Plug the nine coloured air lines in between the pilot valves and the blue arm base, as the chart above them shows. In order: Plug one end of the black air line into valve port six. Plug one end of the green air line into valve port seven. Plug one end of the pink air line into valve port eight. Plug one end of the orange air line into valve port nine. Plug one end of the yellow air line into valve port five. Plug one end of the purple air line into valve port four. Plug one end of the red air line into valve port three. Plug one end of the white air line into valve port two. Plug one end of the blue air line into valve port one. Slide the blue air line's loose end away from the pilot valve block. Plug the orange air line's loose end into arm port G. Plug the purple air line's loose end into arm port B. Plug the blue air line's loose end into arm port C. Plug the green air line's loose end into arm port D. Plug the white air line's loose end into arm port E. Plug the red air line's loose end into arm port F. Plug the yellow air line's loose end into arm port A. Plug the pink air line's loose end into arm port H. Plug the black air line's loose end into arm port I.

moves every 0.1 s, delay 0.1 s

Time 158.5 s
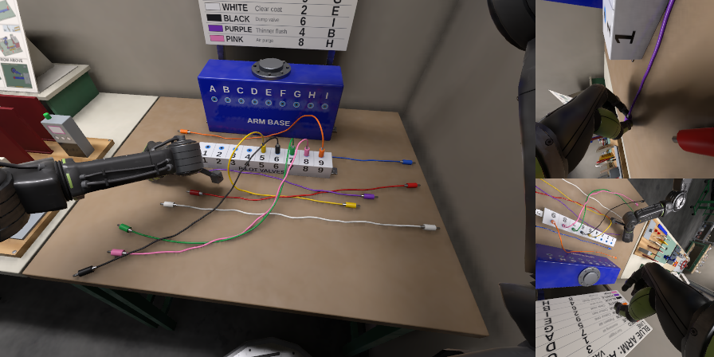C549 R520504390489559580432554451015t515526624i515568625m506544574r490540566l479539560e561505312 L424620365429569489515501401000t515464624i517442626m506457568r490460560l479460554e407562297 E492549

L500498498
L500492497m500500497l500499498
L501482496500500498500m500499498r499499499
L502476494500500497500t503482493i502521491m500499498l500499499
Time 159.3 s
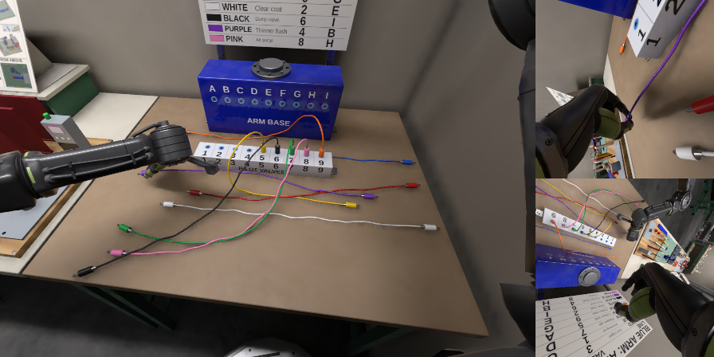C549 R520504390489559580432554451015t515526624i515568625m506544574r490540566l479539560e561505311 L427610359439578491513499401002t516465624i517442625m506455563r490458556l478458551e400557294 E492549

L521491490500502481500t503481493i503519492e487497490
L525490499500502481500t502483494i502517493e495499496
L528490504500502481500t501486495i501515494e499501499
L529490506501502481500t502488496i501512495
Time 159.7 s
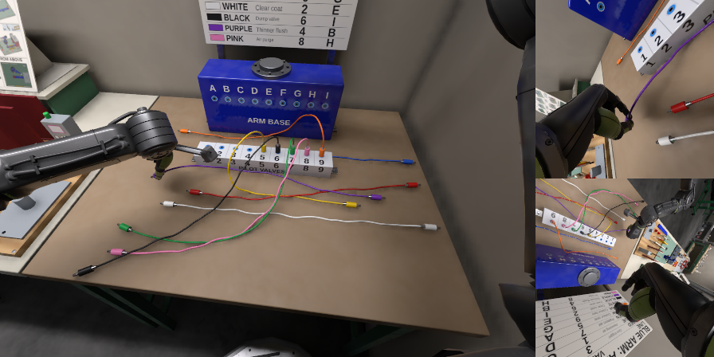C549 R520503390489559580432554451015t515526624i515568625m506544574r490540566l479539560e560504311 L437607356462592493509496400002t516465624i516442625m506455563r490457556l478458551e395556290 E492549

L529490507501503481500i502512496
L529490507500503480500
L528490507500503480500t501488496
L528491507501503481500
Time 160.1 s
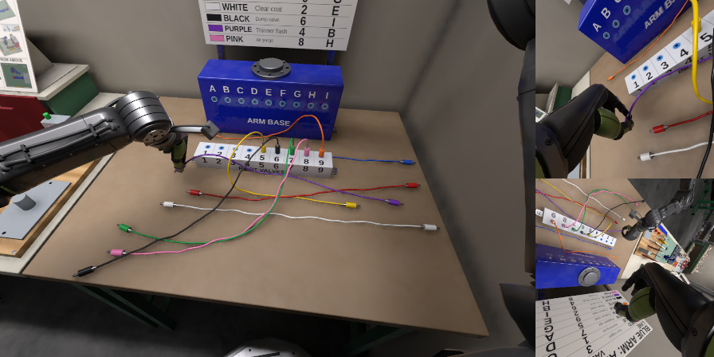C549 R520504390489559580432554451015t515526624i515568625m506544574r490540566l479539560e561505311 L451603359490599494504494400002t516465624i516442625m507455563r490457556l478458551e395558289 E492549

L528491507501502481500
L529491507500502481500
L529491507500503481500e504507502
L529492507501503481500
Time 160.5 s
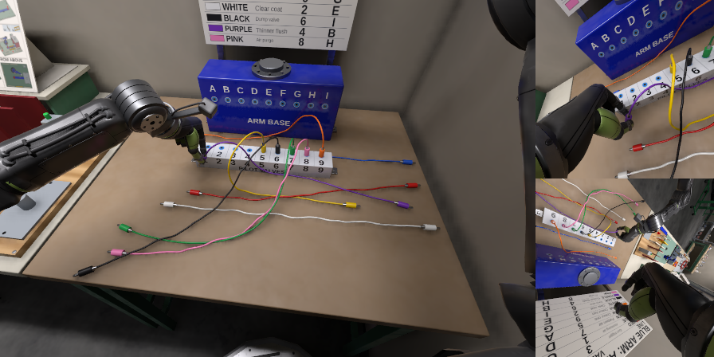C549 R520504390489559580432554451015t515526624i515568625m506544574r490540566l479539560e561505311 L464600363517598494498494400002t516465624i516442625m507455563r490457556l478458551e397561290 E492549

L528492507501502481500t501487496i502514495
L528493508501502481500t501488496i502513495
L527493513501503481500
L525494519501503481500t501487496i502514495
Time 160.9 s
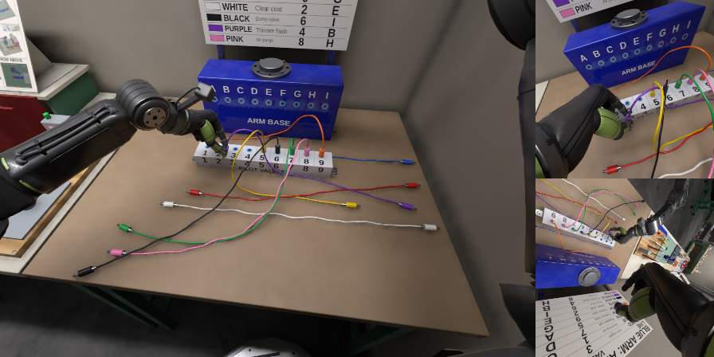C549 R520503390489559580432554451015t515526624i515568625m506544574r490540566l479539560e561504311 L477597367544590494493496400002t516465624i516442625m507455563r490457556l478458551e399565291 E492549

L522496526501502481500t501488497i502513496
L519499530500502483500t502485495i503515494
L514506524500501488500t502482494i503518493
L509511515501500492500t502479492i504521491
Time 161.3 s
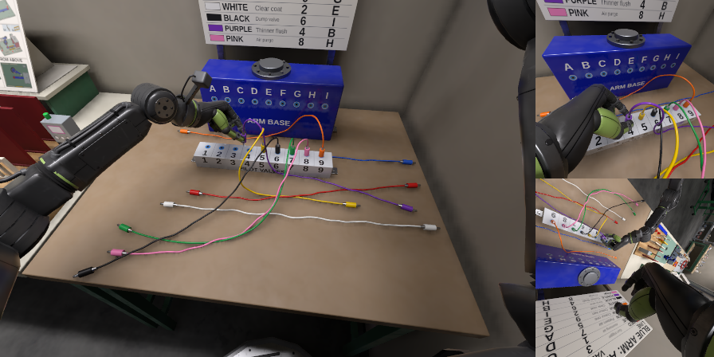C549 R520503390489559580432554451015t515526624i515568625m506544574r490540566l479539560e560504311 L486595378565575491489499401002t516465624i516442625m507455563r490457556l478458551e408572295 E492549

L503512505501500496500t502477491i504523490
L500509500t502484494i503516494
L500504499t501488496i502512496
L500501499
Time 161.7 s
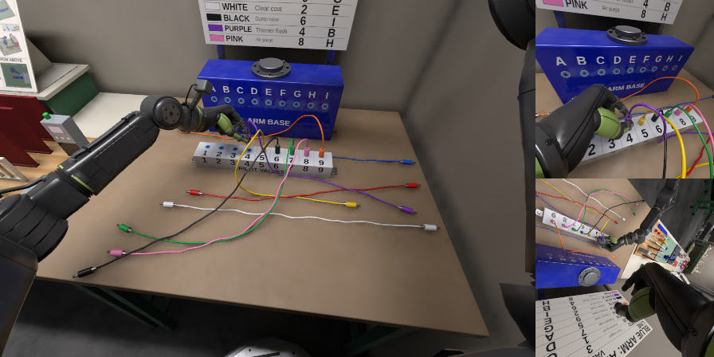C549 R520503390489559580432554451015t515526624i515568625m506544574r490540566l479539560e561504311 L488600381569572492488500401001t515465624i516442626m507455563r490457556l478458551e412576296 E492549

hold
hold
hold
hold
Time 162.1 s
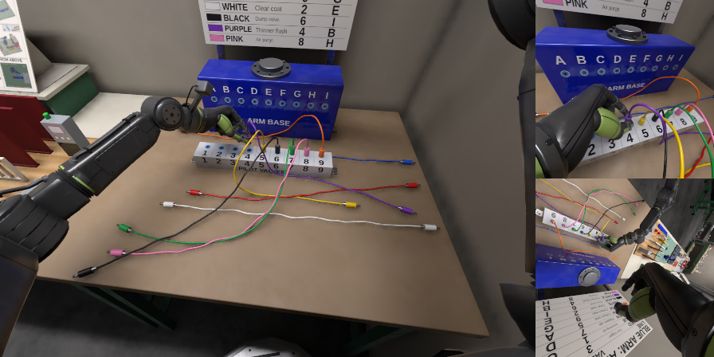C549 R520503390489559580432554451015t515526624i515568625m506544574r490540566l479539560e560504311 L488600381569572492489500401002t515465624i516442626m507455563r490457556l478458551e412576296 E492549

hold
L500499498
hold
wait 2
L500501498
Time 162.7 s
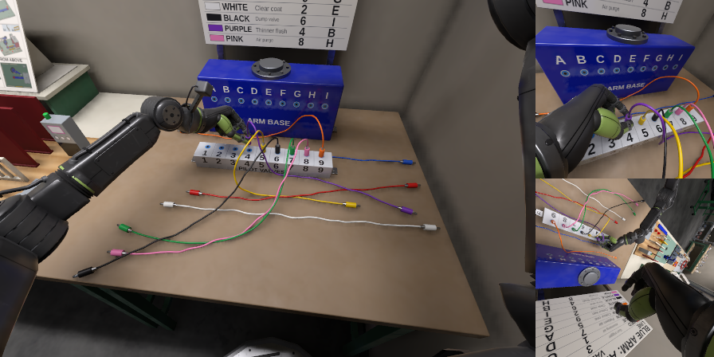C549 R520503390489559580432554451015t515526624i515568625m506544574r490540566l479539560e560504311 L488600381569572492489500401002t515465624i516442626m507455563r490457556l478458551e412576296 E492549

L500503498
L500504498501500500500
L500504499
L500504499
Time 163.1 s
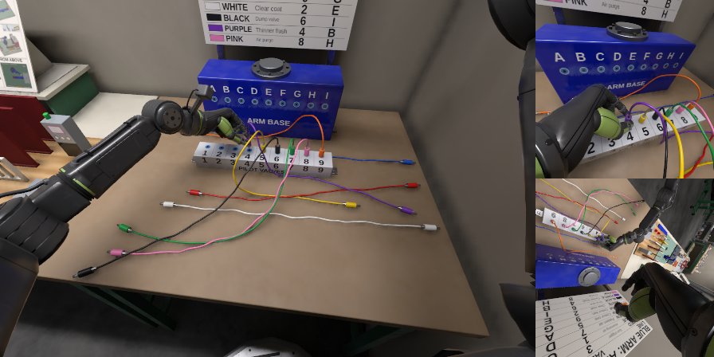C549 R520503390489559580432554451015t515526624i515568625m506544574r490540566l479539560e560504311 L488602381569572492489501401002t515465624i516442626m507455563r490457556l478458551e412577295 E492549

L500503499
L500504499
L500505498
hold
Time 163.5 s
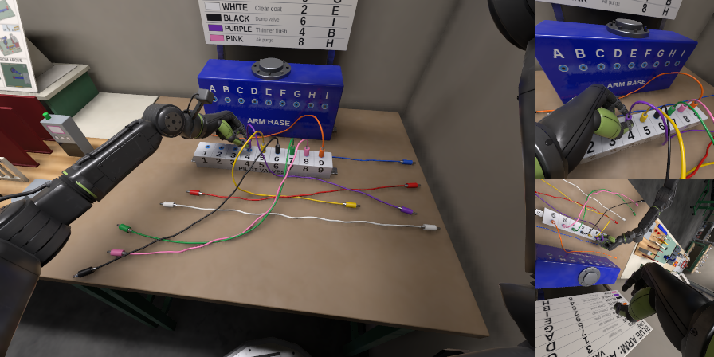C549 R520503390489559580432554451015t515526624i515568625m506544574r490540566l479539560e560504311 L488604381569572493489501401002t515465624i516442626m507455563r490457556l478458551e412578295 E492549

Lt502486495i503516494
Lt502483494i503519493
Lt502480493i504521491
L500503498t502476490i504525488
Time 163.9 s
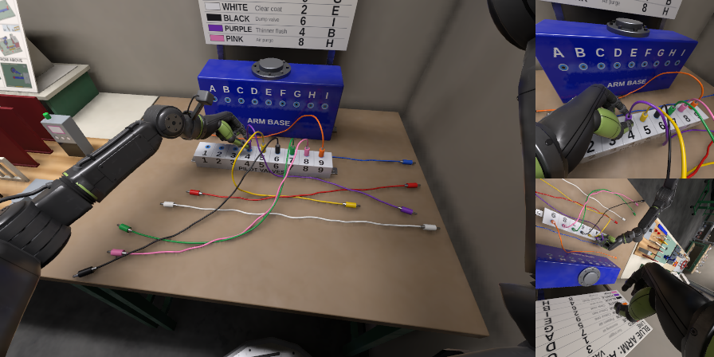C549 R520503390489559580432554451015t515526624i515568625m506544574r490540566l479539560e560504311 L488604381569572493489501401001t516465624i516442626m507455563r490457556l478458551e412579295 E492549

L501508497t503474488i503527486e500500500
L501513497i497526486
L500516497t506474489
L500517496i504527487
